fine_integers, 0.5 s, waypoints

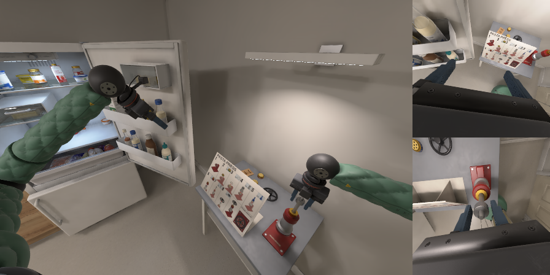R 561 -302 1140, 0 1 -100, -58 -82 0, 42. L 617 321 1437, 52 -28 -81, -56 -82 -8, 110. Base. Camera 149 18 1685, 83 16 -54, 19 -98 0
56134,-30211,113959,-29888,9514,57,4172,61731,32136,143748,27442,-8822,9308,11000,0,0,0

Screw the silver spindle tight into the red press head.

56158,-30214,113990,-30467,-7563,12,4172,61735,32078,143762,27420,-8812,9224,11000,-13,-5,-7
